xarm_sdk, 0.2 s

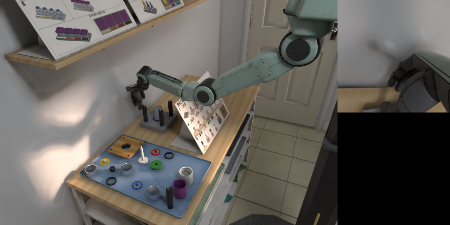R 864 1 134, -1 0 -100, 89 -45 0, 35, tips 24 30 149, 31 84 150, 8 84 150, -13 48 80. Base. Camera -69 902 877, 53 -66 -53, -80 -59 -6
arm.set_servo_cartesian([864.2, 1.2, 134.4, -179.7, 0.2, 63.0])
arm.set_gripper_position(257)
arm.move_thumb(24.2, 29.8, 149.0)
arm.move_index(30.6, 83.8, 149.8)
arm.move_middle(8.3, 83.8, 149.9)
arm.move_ring(-13.4, 48.4, 79.9)
base.move(0.0, 0.0, 0.0)

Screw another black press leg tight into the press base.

arm.set_servo_cartesian([836.7, -3.3, 130.6, -179.9, 0.1, 63.0])
arm.set_gripper_position(249)
arm.move_thumb(20.1, 30.1, 148.5)
arm.move_middle(8.3, 84.2, 149.7)
arm.move_ring(-13.4, 48.3, 79.3)
base.move(0.1, 0.0, 0.0)
